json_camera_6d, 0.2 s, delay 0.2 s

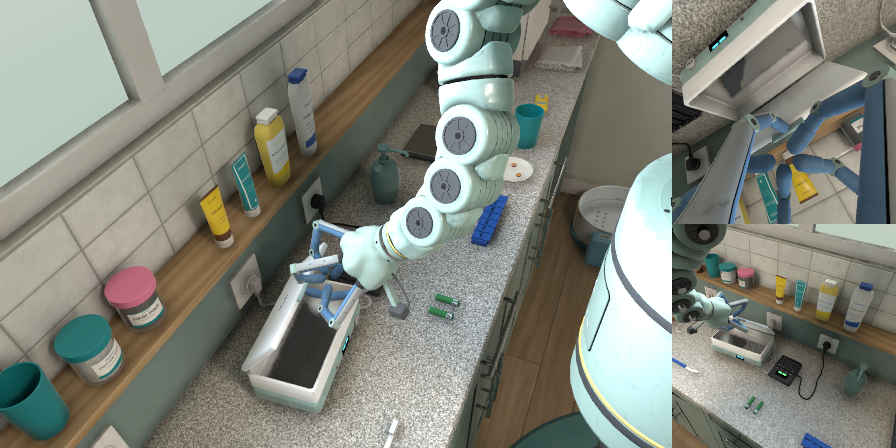R -43 110 883, -61 41 69, -73 -63 -27, 9, tips 0 0 191, 15 -5 133, 9 13 133, -9 13 133, -15 -5 133. Camera 857, -10 -74 -67
{"arm": {"position": [-0.043, 0.110, 0.883], "rotation": [-0.326, 0.659, -0.678, -0.726, -0.634, -0.266], "gripper": 0.009, "thumb": [0.000, 0.000, 0.191], "index": [0.015, -0.005, 0.133], "middle": [0.009, 0.013, 0.133], "ring": [-0.009, 0.013, 0.133], "little": [-0.015, -0.005, 0.133]}}

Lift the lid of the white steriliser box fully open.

{"arm": {"position": [-0.101, 0.081, 0.884], "rotation": [-0.327, 0.659, -0.677, -0.657, -0.673, -0.339], "gripper": 0.010, "thumb": [0.000, 0.003, 0.190], "index": [0.014, -0.005, 0.134], "middle": [0.009, 0.013, 0.133], "ring": [-0.009, 0.013, 0.133], "little": [-0.014, -0.005, 0.134]}}
